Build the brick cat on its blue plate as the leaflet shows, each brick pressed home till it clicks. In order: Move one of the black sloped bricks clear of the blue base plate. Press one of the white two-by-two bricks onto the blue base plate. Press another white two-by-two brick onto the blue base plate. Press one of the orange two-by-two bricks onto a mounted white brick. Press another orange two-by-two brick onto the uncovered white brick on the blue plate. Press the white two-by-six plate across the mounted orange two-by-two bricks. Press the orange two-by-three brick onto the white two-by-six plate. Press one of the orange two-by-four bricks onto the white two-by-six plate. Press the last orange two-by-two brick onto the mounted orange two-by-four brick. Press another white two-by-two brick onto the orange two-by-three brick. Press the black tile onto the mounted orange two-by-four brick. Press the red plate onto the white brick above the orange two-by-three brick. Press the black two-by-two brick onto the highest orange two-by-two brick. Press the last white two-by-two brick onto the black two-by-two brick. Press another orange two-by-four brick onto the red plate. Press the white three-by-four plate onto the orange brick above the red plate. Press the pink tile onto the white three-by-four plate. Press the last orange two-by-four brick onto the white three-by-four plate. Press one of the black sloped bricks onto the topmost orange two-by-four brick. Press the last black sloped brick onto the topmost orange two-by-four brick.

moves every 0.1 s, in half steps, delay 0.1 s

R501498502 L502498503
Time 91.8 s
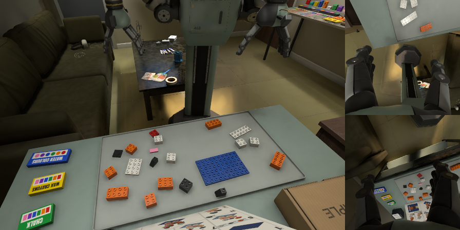C541 R451566430501600501600500493126t500425645i523574647m500574647r477574647e435487504 L579561406501600501400501507126t500576645i523426647m500426647r477426647e626483466

hold
R500498504
R497496507 L501500502
R493492509499500498500
R490490511498502497500
R487490513496502498500
R483490515496502498500e494498520
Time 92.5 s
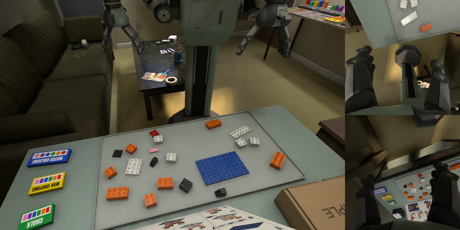C541 R449565432502600500600498493126t500425645i523574647m500574647r477574647e434487506 L579561406501600501400501507126t500576645i523426647m500426647r477426647e626483466

R481490519497502495500e495498522
R480488521497502495500e491502524
R478488522497502495500e488506526
R477488523496502493500e485506530
R476490526495500491500e484508535
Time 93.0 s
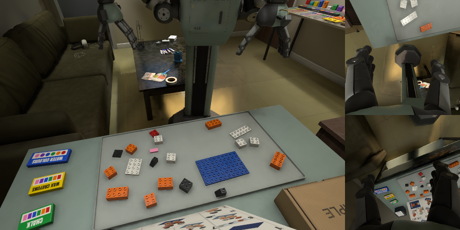C541 R444563436506600497599494491126t500425645i523574647m500574647r477574647e430488514 L579561406501600501400501507126t500576645i523426647m500426647r477426647e626483466

R475490529494500490500e483512538
R476492531496500489500e482516539
R479494531496500489500e482518539
R482496532493500488500e480522540
R485498533492498486500e477526544
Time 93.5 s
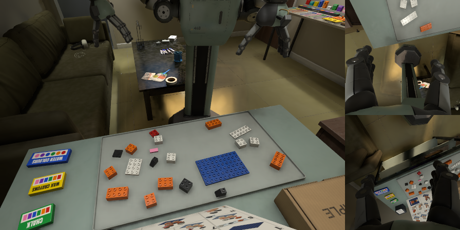C541 R437561443516598491598483491126t500425645i523574647m500574647r477574647e425492526 L579561406501600501400501507126t500576645i523426647m500426647r477426647e626483466

R487500533492496484500e478530541
R491504531491494482500e478534537
R496508528491492482500e476540538
R502510527490492483500e476544533
R507510524489490481500e476546531
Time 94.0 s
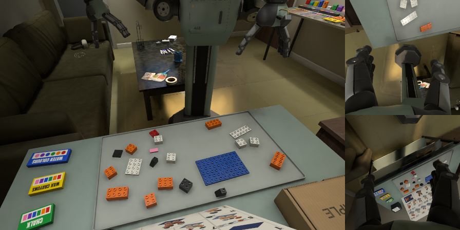C541 R434562451533593484594467497126t500425645i523574647m500574647r477574647e418502539 L579561406501600501400501507126t500576645i523426647m500426647r477426647e626483466

R512512521489486478500e478548525
R518512517487484478500
R523514514487484478500
R531512512487482478500
R537512508486478480500e479558501
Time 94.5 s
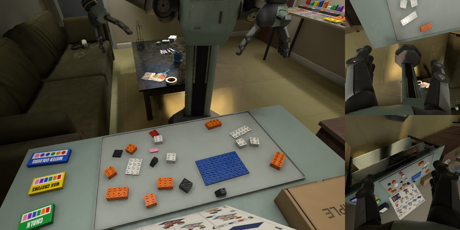C541 R437566456553582479585449514126t500425645i523574647m500574647r477574647e412517547 L579561406501600501400501507126t500576645i523426647m500426647r477426647e626483466

R543508505484476481500e479562492
R547506500483476480500e482560485
R549508496483474480500e482560478
R549510492482472483500e484558465
R549514485482472485500e486554457
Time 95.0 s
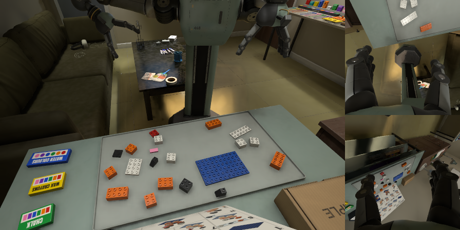C541 R449568456572567482567438540126t500425645i523574647m500574647r477574647e407533545 L579561406501600501400501507126t500576645i523426647m500426647r477426647e626483466

R551518476484474489500e488546449
R552520471483474491500e492542440
R554520470483472494500
R556516469485472498500
R560514471484472500500e502520426
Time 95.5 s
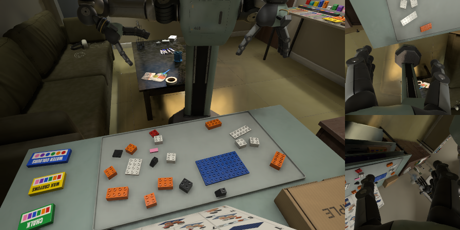C541 R463573449582557492547441566126t500425645i523574647m500574647r477574647e404545531 L579561406501600501400501507126t500576645i523426647m500426647r477426647e626484466

R559512474483472503500e505504431
R557508475483472506500e511490433
R554508477484470508500e511482428
R551504481484472512500e517474431
R545504482485474514500e520466437
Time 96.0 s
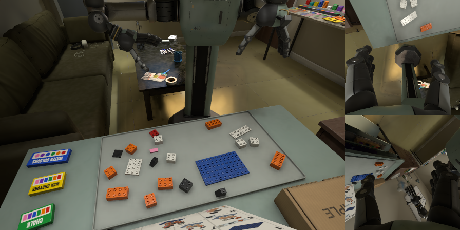C541 R478577442580559507527454584126t500425645i523574647m500574647r477574647e406545511 L579561406501600501400501507126t500576645i523426647m500426647r477426647e626483466

R540504485483474515500e523462442
R531502486484474516500e524456446
R525502487486476520500e529448447
R519500489485478521500e529442459
R512498488486480523500e530440465
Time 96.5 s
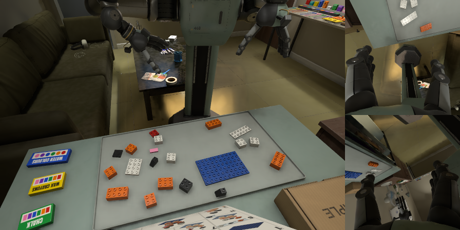C541 R488579437568572516510469595126t500425645i523574647m500574647r477574647e412534496 L579561406501600501400501507126t500576645i523426647m500426647r477426647e626483466

R503496489486482523500e532440471
R496494489487484524500e533436478
R490492487487484524500e534436482
R484490489488486523500e535438488
R479486489488488523500e534440494
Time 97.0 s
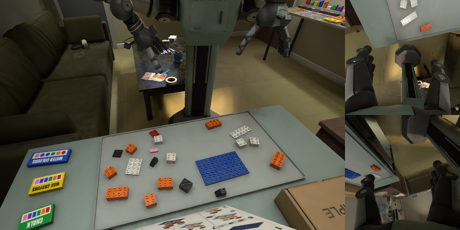C541 R487578433547587516498483599126t500425645i523574647m500574647r477574647e420517490 L579561406501600501400501507126t500576645i523426647m500426647r477426647e626483466

R475484489488490523500e532444499
R470482490488492523500e533444504
R467480492490494522500e532448506
R468476494492496521500e532452506
R469476495492496521500e530456508
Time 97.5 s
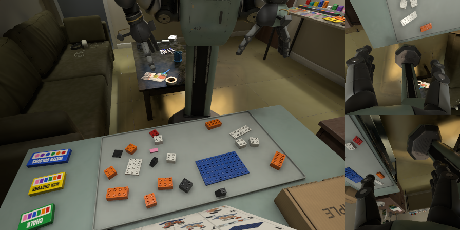C541 R478575429526596510492492599126t500425645i523574647m500574647r477574647e428502491 L579561406501600501400501507126t500576645i523426647m500426647r477426647e626483466

R469476495492496519500e528460511
R470476497493498516500e526464512
R471476499493498516500e523468512
R474478499495498515500e522472510
R477480500496500512500e520476509
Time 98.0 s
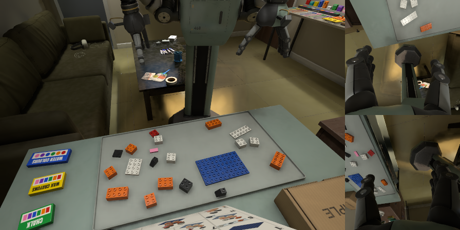C541 R469568428510599504490497599126t500425645i523574647m500574647r477574647e434492496 L579561406501600501400501507126t500576645i523426647m500426647r477426647e626483466

R479480501496500509500e517480509
R483484503496500509500e513484506
R488488503497500507500e511488503
R492490502498500504500
R497492502499500503500
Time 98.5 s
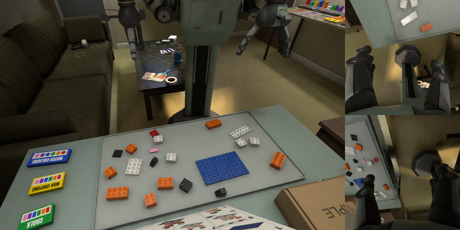C541 R463564427501600500489500599126t500425645i523574647m500574647r477574647e438487499 L579561406501600501400501507126t500576645i523426647m500426647r477426647e626483466

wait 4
R502498503
hold
hold
R502498503
B505499501
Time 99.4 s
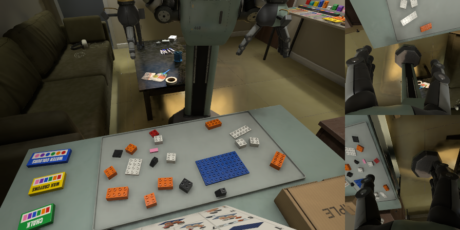C541 R462563427500600500489500599126t500425645i523574647m500574647r477574647e438486499 L579561406501600501400501507126t500576645i523426647m500426647r477426647e626483466

B513498503
B523498506
B533497508
B541495510
B546495512
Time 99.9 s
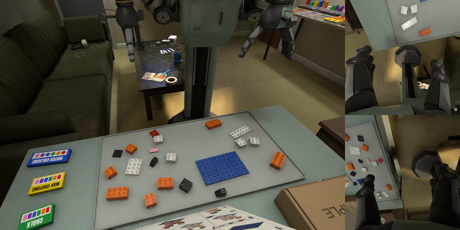C541 R463563417500600500488500599126t500425645i523574647m500574647r477574647e437486488 L580561398501600500400501505126t500576645i523426647m500426647r477426647e626483458

B550495513
B552495513
B552494513
B550494512
B545495511
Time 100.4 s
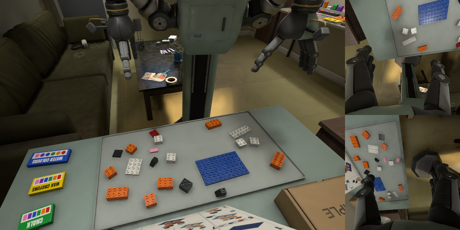C541 R464563385500600500483500599126t500425645i523574647m500574647r477574647e435486455 L582561372501600501400501500126t500576645i523426647m500426647r477426647e625483434

R501496506 B539496510
B532497508
B523498506
B513499504
hold
